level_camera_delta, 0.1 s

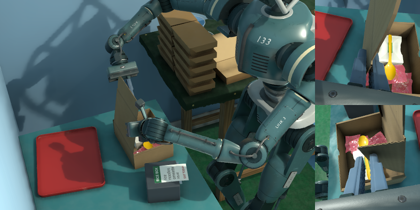R -152 1177 1478, 26 62 -74, -93 -4 -36, 10. L -129 1174 1303, -40 57 72, 91 20 35, 6. Base. Camera 1349, -3 64 77, 100 4 0

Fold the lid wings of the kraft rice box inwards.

R510512503503500506490 L519506509492501521494 B500500500
